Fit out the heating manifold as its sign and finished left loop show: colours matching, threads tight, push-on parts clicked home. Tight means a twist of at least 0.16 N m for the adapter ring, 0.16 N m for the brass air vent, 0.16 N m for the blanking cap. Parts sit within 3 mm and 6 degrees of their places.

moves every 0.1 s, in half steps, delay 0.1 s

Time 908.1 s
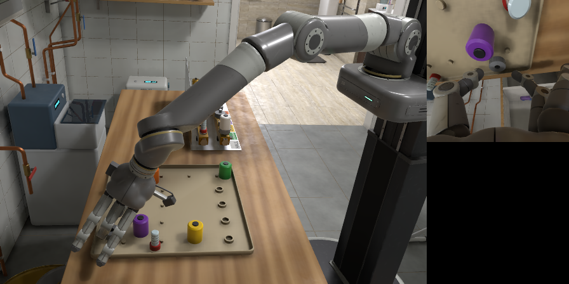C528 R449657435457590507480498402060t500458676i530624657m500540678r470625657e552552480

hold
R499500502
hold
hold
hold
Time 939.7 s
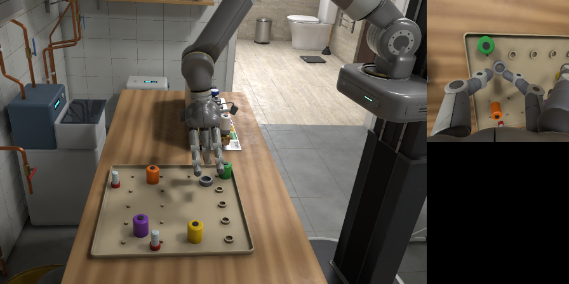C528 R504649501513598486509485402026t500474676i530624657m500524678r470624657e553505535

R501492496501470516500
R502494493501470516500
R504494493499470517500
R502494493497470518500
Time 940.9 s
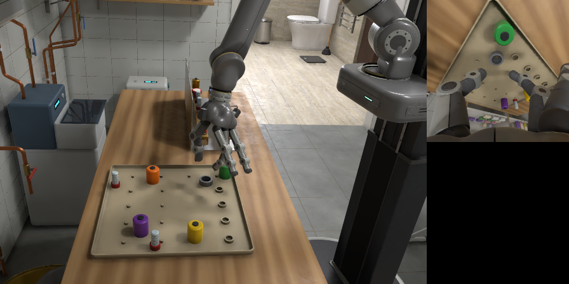C528 R505648498486596477573494432048t500463676i530624657m500535678r470624657e558498544

R502510501489472514500
R501510504487472512500
R501508504487472512500
R499508504487472512500
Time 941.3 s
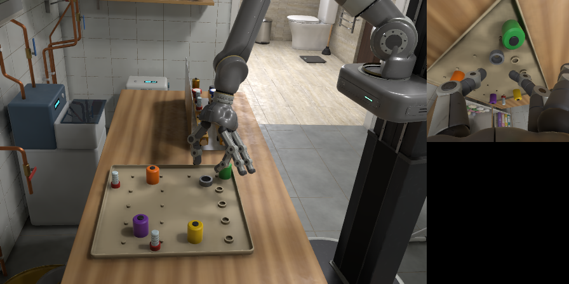C528 R505650498483592466586497449048t500463676i530624657m500535678r470624657e557503557

R501510502484472511500
R499510502484476509500
R499506504489486505500
hold
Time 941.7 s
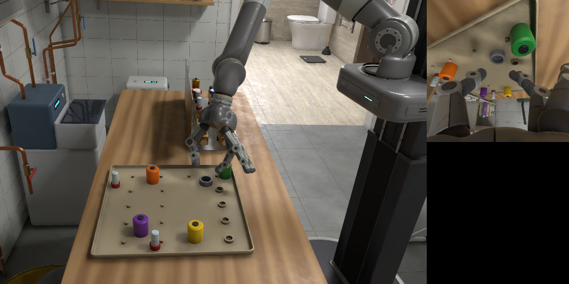C528 R505652498484587453594500467048t500463676i530624657m500535678r470624657e558514577

R501500498500498500500
hold
hold
R500520500
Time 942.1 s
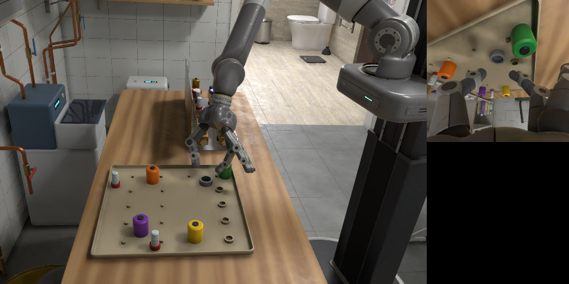C528 R505652498484587453595500468048t500463676i530624657m500535678r470624657e558517580

R499538498
R499542498
R500536500500502500500
R500526500
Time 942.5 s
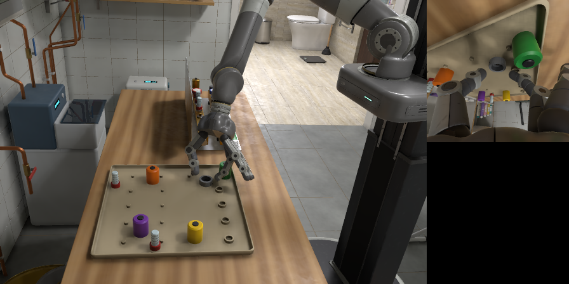C528 R505659498484587452595500468048t500463676i530624657m500535678r470624657e555521579

R500520500
R500510500
R500506500
hold
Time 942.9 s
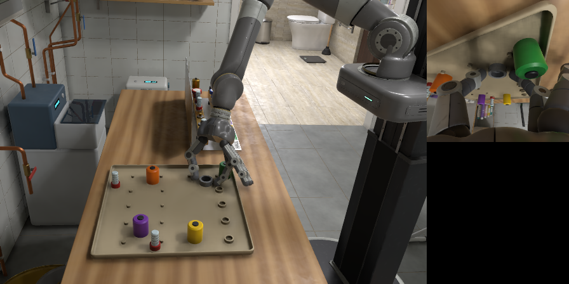C528 R505663498484587453595500468048t500463676i530624657m500535678r470624657e553524578

Rt500499500
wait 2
Rt500504500m500495500
R500500500
Rt500505500
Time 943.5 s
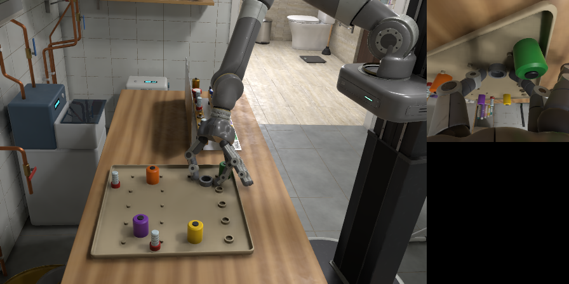C528 R505663498484587453595500468046t500464676i530624657m500534678r470624657e553524578

Rt500505500m500495500
Rm500495500
Rt500505500m500495500
Rt500501500m500498500
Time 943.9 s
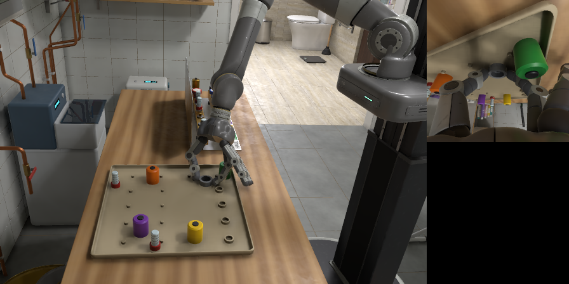C528 R505663498484587453595500468036t500468676i530624657m500528678r470624657e553524578

Rt500504499i500497503m500495498r500497503
Ri500493506m500494498r500493506
Rt500505499i500493506m500493498r500493506
Ri500493505m500494499r500492506
Ri500494505r500492506
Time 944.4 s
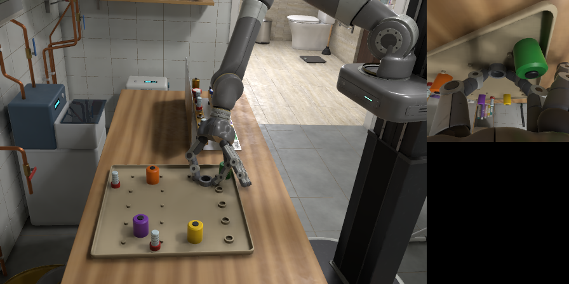C528 R505663498484587453595500468035t500468676i530619662m500527678r470619662e553524578

Ri500493505r500492506
Rr500493505
Ri500498501
Ri500498501r500498501
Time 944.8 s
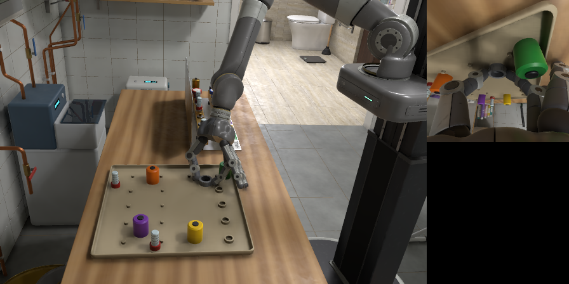C528 R505663498484587453595500468035t500468676i530611668m500526678r470610669e553524578

Ri500497501r500499500
R502500499i500496502r500499500
R502496499i500497502r500498501
R500492500t500504499m500495499
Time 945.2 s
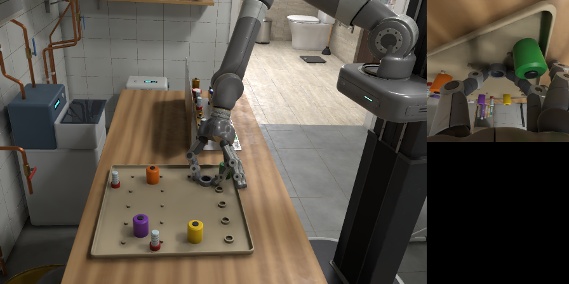C528 R505662498484587453595500468035t500468676i530607670m500527678r470607670e553524578

R498486501i500501500m500496499r500501500
R500478500i500502498r500503498
R500470500i500503498
R500468500r500502498
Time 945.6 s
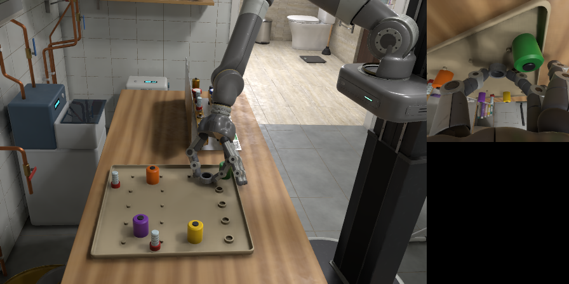C528 R505659498484587453595500468035t500469676i530607670m500527678r470608670e554522578

R500480500
hold
hold
hold
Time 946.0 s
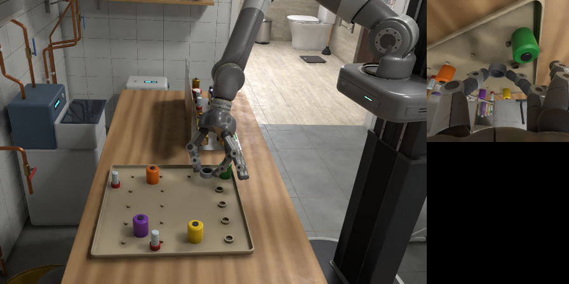C528 R505655498484587453595500468035t500469676i530610668m500527678r470609668e556519579

R499494498509510495500
R499490498516520489500
R500488494519522488500
R499488496521524487500e498442388
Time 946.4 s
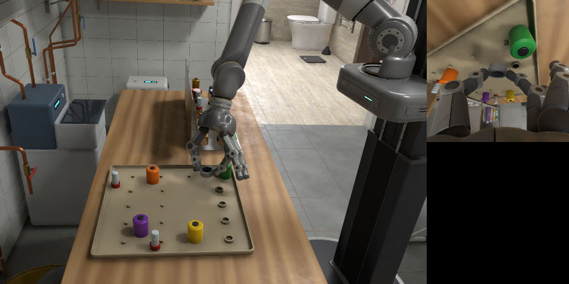C528 R505654497484591461591498459035t500469676i530610668m500527678r470609668e555513570

R497486497521524485500e501452393
R496486495518524484500e502466410
R494488495516524485500t500504499m500494498r500500501
R494490495516524483500i500498501r500498501
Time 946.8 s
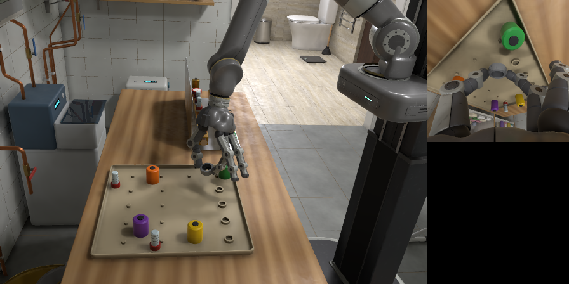C528 R505652497489596476582495442035t500469676i530610668m500527678r470609668e555503549

R494490495516524483500i500497502r500497502
R494490493515524481500
R494490493515524481500i500499500m500496499
R492492494513524479500i500501499r500501499
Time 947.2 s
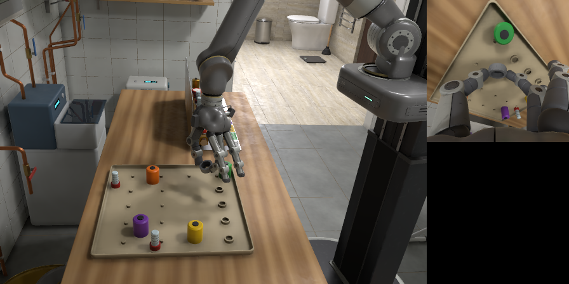C528 R504649496499599488568492428035t500469676i530607670m500527678r470607670e555501537

R492494494511524480500i500502498r500502499
R490494495511524480500i500503499m500495499
R489496493510526478500
R490500495510526476500
